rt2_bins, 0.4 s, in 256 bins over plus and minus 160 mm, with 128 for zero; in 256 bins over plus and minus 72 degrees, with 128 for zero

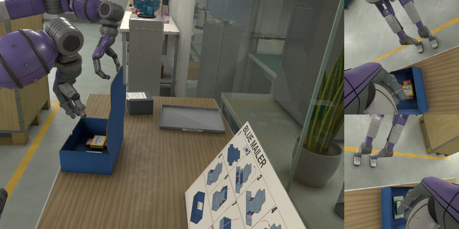R 549 -197 255, 44 -7 -90, -65 66 -37, 35, tips 15 22 124, 21 72 126, 4 71 125, -13 72 122. L 580 169 257, 49 -1 -87, 77 48 42, 35, tips 15 -22 124, 21 -72 125, 4 -72 125, -12 -73 122. Base. Camera 778 -978 636, 3 90 -42, 100 0 8

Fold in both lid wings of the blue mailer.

0 171 151 130 121 123 161 161 128 128 128 128 128 128 128 128 128 128 128 128 153 124 127 131 126 114 164 128 128 128 128 128 128 128 128 128 128 128 128 128 128 128
